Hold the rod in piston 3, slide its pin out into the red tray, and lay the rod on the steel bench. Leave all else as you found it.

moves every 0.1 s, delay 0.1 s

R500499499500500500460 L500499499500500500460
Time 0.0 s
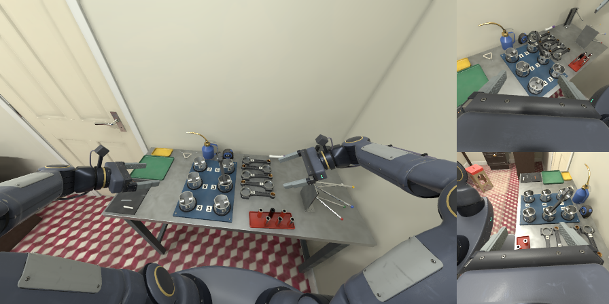C542 R550608348417556510510496599110e582540274 L430609348563555556569495427110e429535259

R498502501500499499460 L504502500500501501460
R494507505500498498460 L509507502499502502460
R487516513500496496460 L519516506498505504500
R481525521500493494460 L529525511497507506460
R477531526500492493460 L536531514497509508460
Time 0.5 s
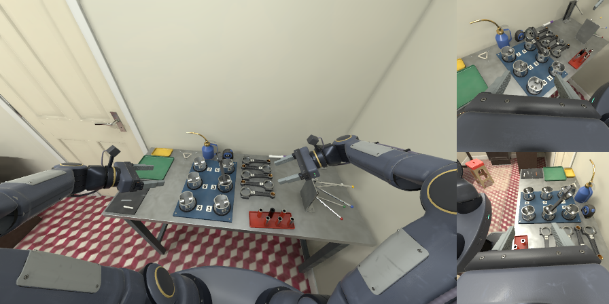C542 R545614354420560505503496600070e580542283 L437615351563560550564497423079e426536263

R474533528501491492460 L538533515496509508460
R474533528501491492500 L538533514496509508466
R473534529501491491500 L539533514497510509500
R474535529500491491500 L539533515497510509500
R474535529500491491500 L539533515496509509500
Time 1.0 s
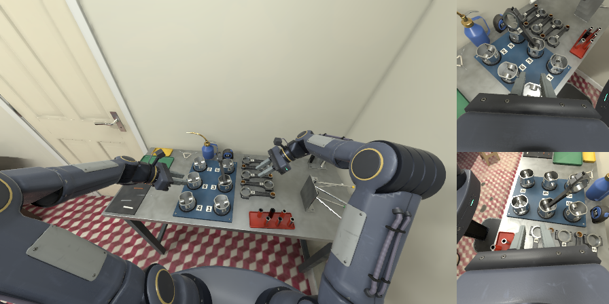C542 R532631368429571493487496599030e573550301 L456632359561571535551500414030e420539275

R473536530501491491500 L539534515496509509500
R474535530501491492500 L539534515497510509500
R476534526501492493500 L536533514497509508500
R479534520501494494500 L532533512497507506500
R483532511501496496500 L524531508498504504500
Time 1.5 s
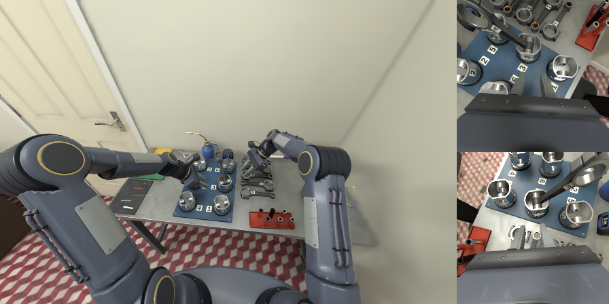C542 R519650383443580483471499596030e559568321 L476651367554582520535500406030e422547300

R487530503501498498500 L516530505500502503500
R491524499 L511525502
R495516498 L507517501500500500500
R498508498 L503508500
L501502500
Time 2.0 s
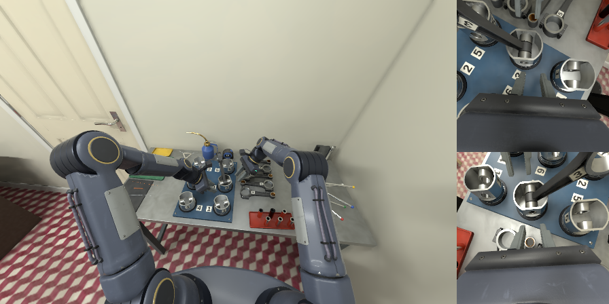C542 R513663385446582482468500595030e553578327 L483664369552584517532500405030e427555314

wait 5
L501499498
hold
hold
hold
L504504500
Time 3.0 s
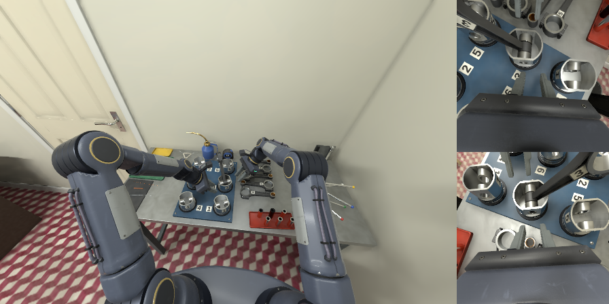C542 R513663385445582482468500595030e553578327 L484664369552584517532500405030e427555315

L509509502
R501499499 L512510503
L512507503
L510503502
R500499498 L509501502
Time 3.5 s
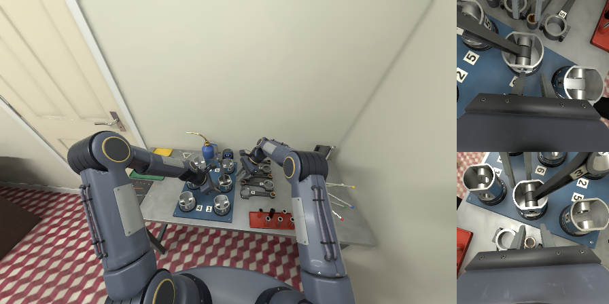C542 R513663385445582482468500595030e553578327 L488668371552584517532500405030e429558319

L508499502
L509499501
L508499501
L506500499
hold
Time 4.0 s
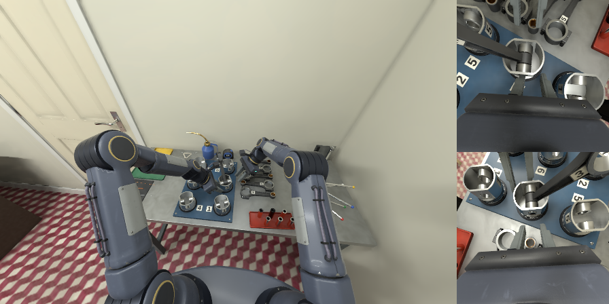C542 R513663385446582482468500595030e554578327 L491668372551584518533500406030e432558320

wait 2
L503499498
L499498497
L493496495501501499500
L487493495502501499500
L485490501505502497500
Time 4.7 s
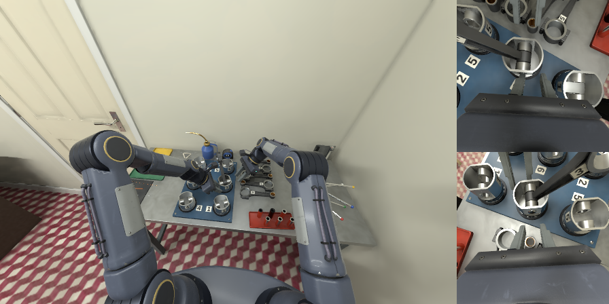C542 R513663385445582482468500595030e553578327 L488667371552584518532501405030e430558319

R500499499 L489486506508504494500
L493482511511505492500
R501500499500500499500 L497479515514506491500
R500500499501500497500 L498478516515506491500
R498500498502500494500 L497478516515506491500
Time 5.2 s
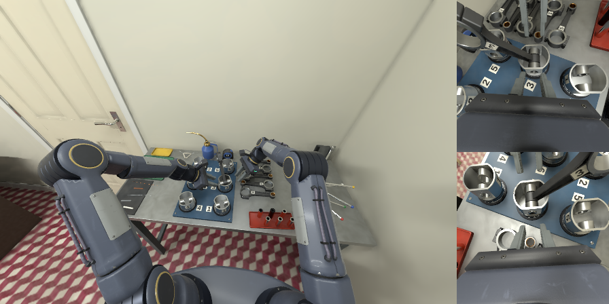C542 R513663385446582482468500595030e553578327 L484658377563572528525515404030e416561314

R496501497503500490500 L497478516515506490500e464527494
R494503497505500486500 L497478516515506490500e464531495
R493503498506500483500 L497479516515506490500e468533497
R494503497506500482500 L498482516515506490500e474535500
R495504497506500483500 L499486517515506490500e477539502
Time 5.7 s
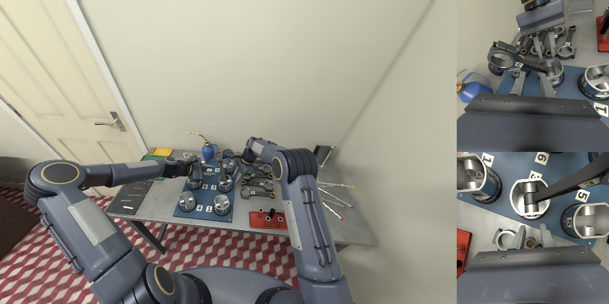C542 R510665384467594489468500595030e543573323 L483647386578550537519537409030e398574311

R495503497506500484500 L500487517515505490500e480543504
R495500497504500488500 L500487517515505490500
R495499497503500493500 L500488517515506490500
R496500498501500497500 L500488517515506490500
R496500497 L500487516515506491500
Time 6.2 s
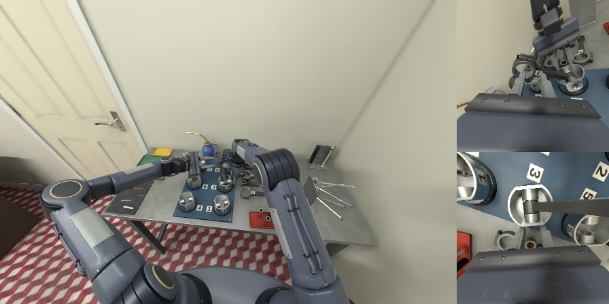C542 R507666383488599496468500595030e530570318 L482640396589524538519558420030e389595313

L500488515515506491500
R498499498 L502488514514506491500
L505491513511504493500
L510494510507502495500
L515496508503501497500
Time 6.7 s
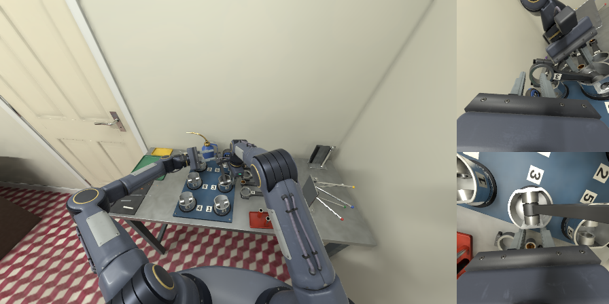C542 R506666383489599496468500595030e528570318 L483635404594502533521572434030e389613318

L518498506
L516499504
L509499502
L504499500
L502499499
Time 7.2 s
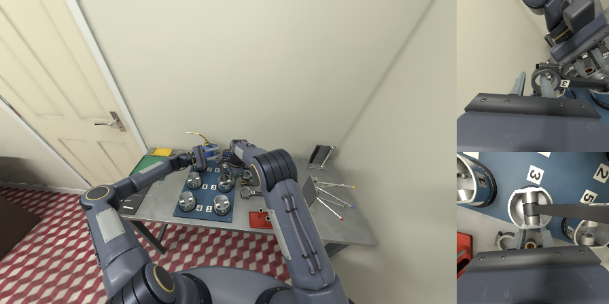C542 R506666383489599496468500595030e528570317 L489635407595500532522573435030e394616323

hold
R498499498500500501470 L501499499501500500470
hold
hold
hold
hold
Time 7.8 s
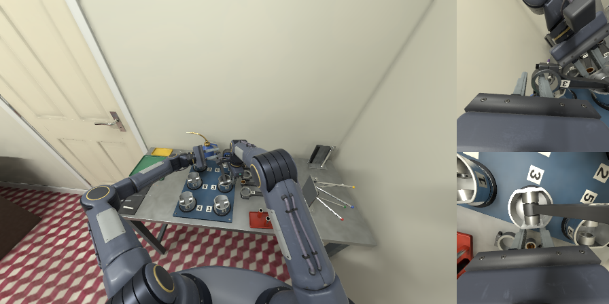C542 R506666383489599496468500595021e528570317 L489635407595500532522573436016e394616323

L501497498500500500500
hold
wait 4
L501497499
hold
hold
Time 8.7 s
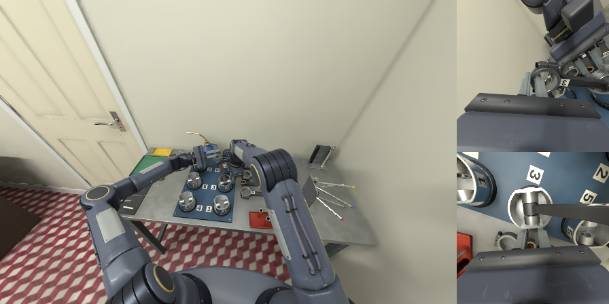C542 R506666383489599496468500595019e528570317 L490635406595500532522573436009e394616322

hold
R501499499
R504499499
R507499501
R511499502
R512499503
R512499502
